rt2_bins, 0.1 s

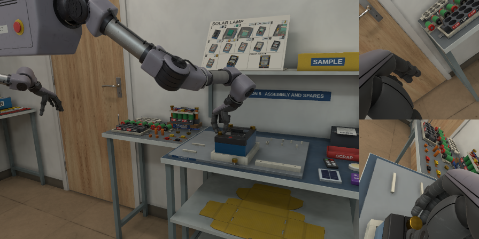R 421 -533 128, 0 0 -100, 39 92 0, 19, tips 15 30 124, 22 64 125, 5 64 125, -11 40 66, -27 38 59. L 275 360 178, 0 0 -100, -100 0 0, 96, tips 15 12 123, 26 -105 124, 5 -106 125, -16 -106 122, -40 -102 103. Base. Camera -634 -919 451, 85 47 -23, 48 -88 -3

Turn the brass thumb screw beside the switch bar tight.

0 128 128 128 128 128 128 218 128 135 127 128 128 128 128 128 128 128 128 128 128 128 128 128 128 128 128 128 128 0 128 128 128 128 128 128 128 128 128 128 128 128 128 128 128 128 128 128
